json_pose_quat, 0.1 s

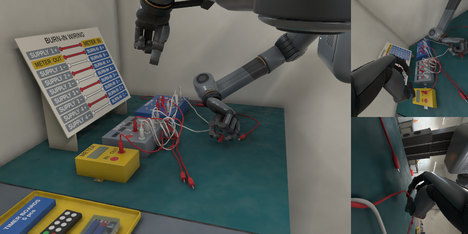R 363 -111 25, 9 71 -70, -93 32 20, 0, tips 16 35 107, 25 58 109, 6 44 69, -13 40 61. L 502 99 293, 17 -1 -99, -48 87 -9, 7, tips 17 -30 108, 25 -63 109, 6 -44 75, -13 -40 66. Base. Camera 252 762 424, 26 -90 -35, -96 -28 0
{"right": {"position": [0.363, -0.111, 0.025], "rotation": [0.254, -0.506, 0.770, 0.294], "gripper": 0.000, "thumb": [0.016, 0.035, 0.107], "index": [0.025, 0.058, 0.109], "middle": [0.006, 0.044, 0.069], "ring": [-0.013, 0.040, 0.061]}, "left": {"position": [0.502, 0.099, 0.293], "rotation": [0.081, -0.249, 0.965, -0.025], "gripper": 0.007, "thumb": [0.017, -0.030, 0.108], "index": [0.025, -0.063, 0.109], "middle": [0.006, -0.044, 0.075], "ring": [-0.013, -0.040, 0.066]}, "base": [0.000, 0.000, 0.000]}

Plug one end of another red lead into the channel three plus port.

{"right": {"rotation": [0.254, -0.506, 0.770, 0.295], "thumb": [0.018, 0.040, 0.105], "index": [0.024, 0.052, 0.105], "middle": [0.006, 0.044, 0.066], "ring": [-0.013, 0.040, 0.059]}, "left": {"index": [0.026, -0.063, 0.109], "ring": [-0.013, -0.041, 0.066]}}
